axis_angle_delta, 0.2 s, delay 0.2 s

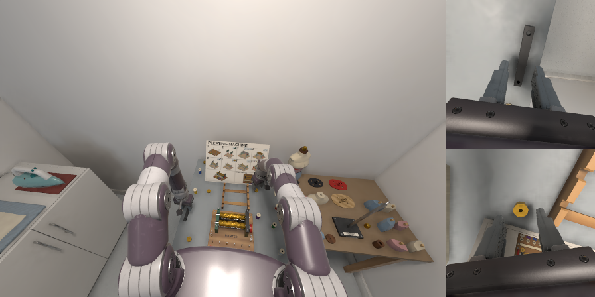R 581 -164 56, 1 0 -100, -50 87 0, 46. L 393 260 63, -1 -1 -100, 6 100 -1, 36. Base. Camera 27 9 920, 72 7 -69, 10 -100 0

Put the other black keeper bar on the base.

right position: 0.0 -0.1 0.0; rotation: 0.89 0.46 -0.05 0.1
left position: 0.0 0.1 -1.0; rotation: 0.55 -0.83 0.04 0.4
base: 0.0 0.0 0.0
